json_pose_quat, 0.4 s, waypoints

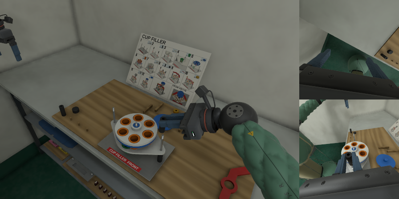R 586 -372 229, 9 90 -44, 100 -9 0, 18. L 714 402 239, 0 0 -100, 0 -100 0, 110. Base. Camera 167 -450 647, 75 24 -62, 33 -94 4
{"right": {"position": [0.586, -0.372, 0.229], "rotation": [0.356, -0.626, -0.571, -0.394], "gripper": 0.018}, "left": {"position": [0.714, 0.402, 0.239], "rotation": [0.000, -1.000, 0.000, 0.001], "gripper": 0.110}, "base": [0.000, 0.000, 0.000]}

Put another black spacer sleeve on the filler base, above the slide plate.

{"right": {"position": [0.585, -0.379, 0.218], "rotation": [0.357, -0.627, -0.570, -0.393], "gripper": 0.012}, "left": {"position": [0.714, 0.403, 0.238]}}
